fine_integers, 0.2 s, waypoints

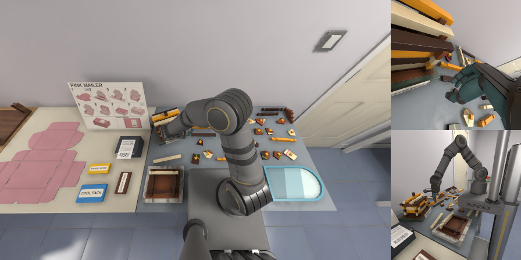R 380 209 88, -1 -1 -100, 77 -63 0, 22, tips 13 22 104, 18 57 105, 3 57 105. Base. Head 0 58. Camera 8 160 745, 53 0 -85, 0 -100 0
37983,20925,8788,28320,13443,-239,2237,1286,2171,10434,1787,5656,10509,337,5681,10497,0,0,0,-3,10135

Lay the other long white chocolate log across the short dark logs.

42787,17128,8664,29509,10659,-153,2231,1305,2147,10404,1785,5652,10511,339,5762,10522,1,-9,0,-4,10132
